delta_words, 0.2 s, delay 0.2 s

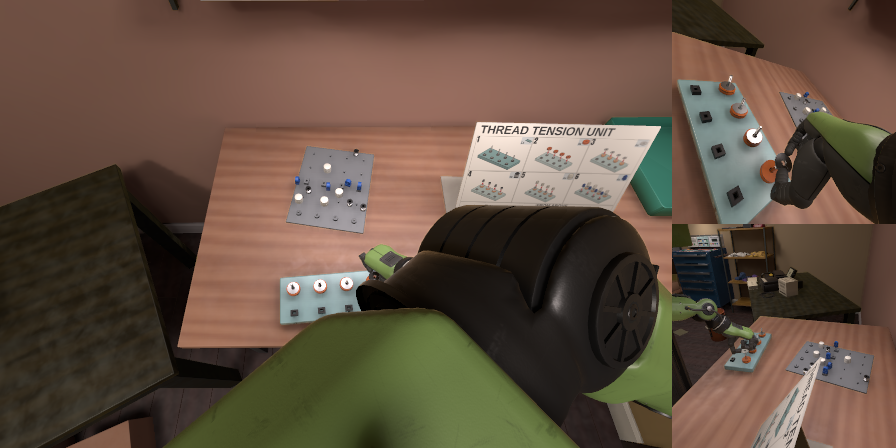R 95 715 237, 0 100 0, -61 0 79, 12, tips 17 28 106, 17 65 108, 6 44 65, -10 42 57. Base. Head -40 62. Camera 785, 0 88 47, 100 0 0

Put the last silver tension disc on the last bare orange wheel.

R down 4 cw 1 close 12t500502499i500496498m500500500r500499501 E500500
